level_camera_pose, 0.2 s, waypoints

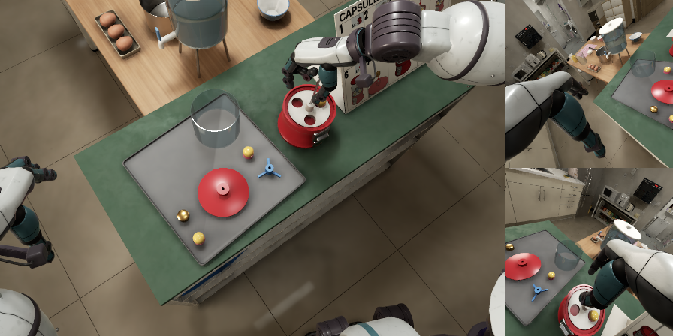R 143 734 475, -8 99 -12, -83 0 55, 30, tips 21 23 153, 22 92 155, 8 54 93. L -335 638 155, 0 100 0, 21 0 -98, 119, tips 21 14 152, 30 -130 154, 6 -130 154. Camera 962, 3 93 36, 100 -3 0
R536684369492599488417500555030t500500500i500500500m500500500 L416659289500600500521500402119t500500500i500500500m500500500

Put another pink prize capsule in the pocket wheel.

R527687364498600497410499544030i500499500
